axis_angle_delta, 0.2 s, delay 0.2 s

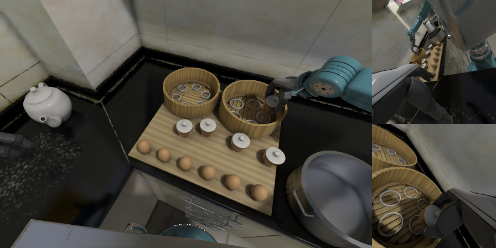R 580 -251 103, 0 0 -100, 99 17 0, 50, tips 15 15 124, 21 79 126, 4 79 125. L 241 412 211, 1 0 -100, -37 93 0, 96, tips 15 12 123, 21 -106 124, 4 -106 125. Base. Head 6 54. Camera 148 8 534, 58 6 -81, 11 -99 0

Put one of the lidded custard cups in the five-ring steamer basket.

right position: 0.0 0.1 -2.6; rotation: -0.86 0.05 0.51 0.6; gripper: 3.5; thumb: 0.1 1.4 -0.2; index: 0.0 -1.1 -0.1; middle: 0.0 -0.5 -0.1
left position: 0.0 0.0 0.0
base: 0.0 0.0 0.0
